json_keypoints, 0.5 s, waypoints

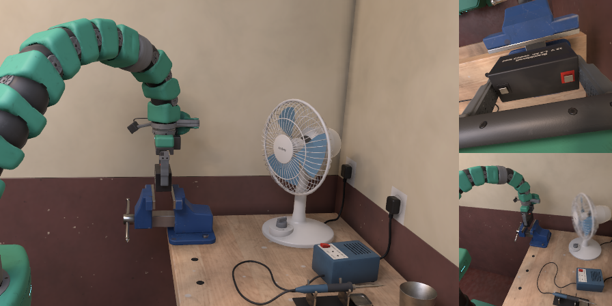R 418 490 1054, 0 0 -100, 0 100 0, 97. Camera 348 -849 1465, 18 95 -25, 98 -17 4
{"arm": {"points": [417.7, 490.0, 1173.7, 418.0, 431.3, 1053.8, 418.2, 548.1, 1053.6]}}

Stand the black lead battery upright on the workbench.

{"arm": {"points": [505.0, 352.9, 1160.0, 504.4, 299.0, 1040.3, 505.6, 405.5, 1039.7]}}
